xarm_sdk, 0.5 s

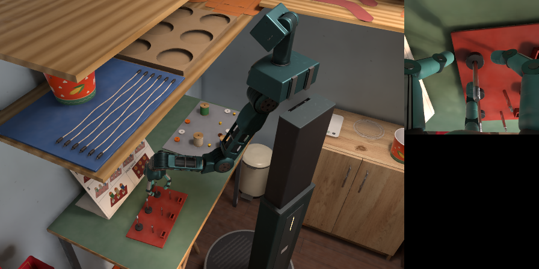R 342 355 938, 0 1 -100, -100 10 0, 60, tips 0 -38 152, 35 20 152, -32 19 152. Base. Camera -610 916 2223, 56 -50 -66, -66 -75 1
arm.set_servo_cartesian([342.5, 355.4, 937.5, -179.8, 0.4, -95.5])
arm.set_gripper_position(347)
arm.move_thumb(0.0, -38.2, 152.4)
arm.move_index(34.7, 20.1, 152.1)
arm.move_middle(-32.2, 18.6, 152.3)
base.move(0.0, 0.0, 0.0)

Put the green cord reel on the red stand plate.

arm.set_servo_cartesian([423.6, 286.3, 992.0, -179.8, 0.2, -100.4])
arm.set_gripper_position(465)
arm.move_thumb(0.0, -47.9, 152.4)
arm.move_index(41.9, 24.3, 152.2)
arm.move_middle(-41.3, 23.8, 152.2)
base.move(0.1, 0.0, 0.0)
